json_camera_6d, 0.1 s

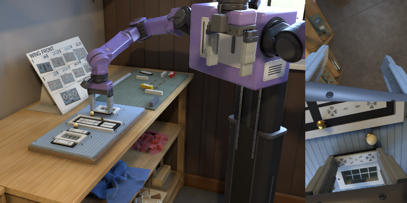R -213 30 1397, 1 93 37, -93 -13 34, 71. L 170 -83 754, 1 93 37, 55 30 -77, 94. Base. Camera 600, -1 -93 -37
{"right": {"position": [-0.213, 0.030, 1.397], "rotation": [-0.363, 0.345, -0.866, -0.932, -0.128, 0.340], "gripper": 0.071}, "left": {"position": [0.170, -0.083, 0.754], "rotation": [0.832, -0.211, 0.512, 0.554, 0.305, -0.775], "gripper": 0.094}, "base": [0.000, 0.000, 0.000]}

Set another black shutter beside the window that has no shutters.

{"right": {"position": [-0.213, 0.034, 1.398], "rotation": [-0.363, 0.344, -0.866, -0.932, -0.128, 0.340], "gripper": 0.061}, "left": {"position": [0.170, -0.083, 0.754], "rotation": [0.832, -0.211, 0.512, 0.554, 0.305, -0.775], "gripper": 0.094}, "base": [0.000, 0.000, 0.000]}
